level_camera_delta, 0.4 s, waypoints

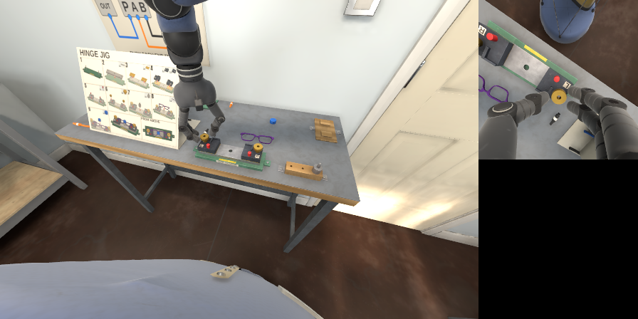R -119 340 422, 1 100 1, -97 1 -25, 32, tips 0 -28 177, 15 27 178, -15 27 178. Base. Camera 426, 0 75 66, 100 0 0

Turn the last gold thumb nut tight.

R500499502499409500501t500500500i500501500m500500500 B500500500
